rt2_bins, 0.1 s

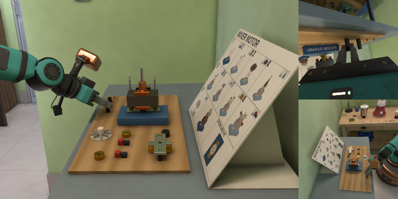R 598 381 39, 69 43 -59, -53 85 0, 13. Camera 691 -532 379, 5 94 -34, 100 -6 -3

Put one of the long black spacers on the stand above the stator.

0 128 128 131 128 128 128 254
